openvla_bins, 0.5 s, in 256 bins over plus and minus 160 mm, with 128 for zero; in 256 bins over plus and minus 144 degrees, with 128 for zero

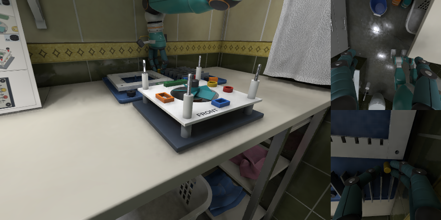R -25 -175 648, 8 83 55, -60 -40 70, 20, tips 0 -19 145, 12 18 146, -12 18 147. L -394 11 -41, 0 90 44, 76 -29 58, 126, tips 0 75 145, 12 -74 147, -12 -74 147. Base. Head -40 26. Camera 896, 0 -90 -44

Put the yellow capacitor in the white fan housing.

128 128 128 128 128 128 16 128 133 128 128 122 128 128 122 128 128 128 128 128 128 128 255 128 128 128 128 128 128 128 128 128 128 128 128 128 128
